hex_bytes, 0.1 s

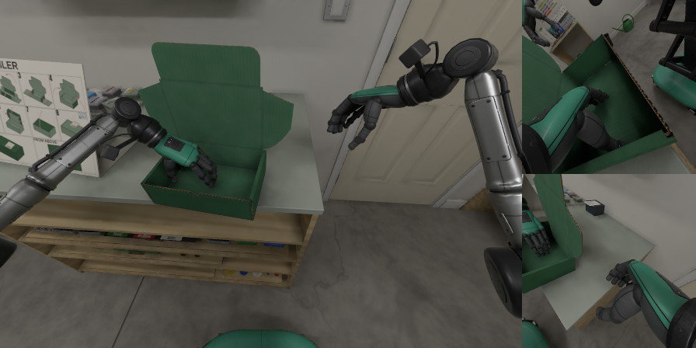R 191 273 384, -35 92 -17, -37 3 93, 57, tips 15 11 124, 21 83 125, 4 82 125, -13 84 121, -28 86 109. L -198 416 370, 1 100 1, -99 1 14, 94, tips 17 3 124, 21 -106 124, 4 -107 125, -13 -107 122, -28 -104 102. Base. Head 0 39. Camera 1292, 0 73 69, 100 0 0

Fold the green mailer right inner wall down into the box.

80080080080080080067C8008008008008008008008008008008008008008008007F88027FA800800800010800800800800800800800800800800800800800800800800800800800800
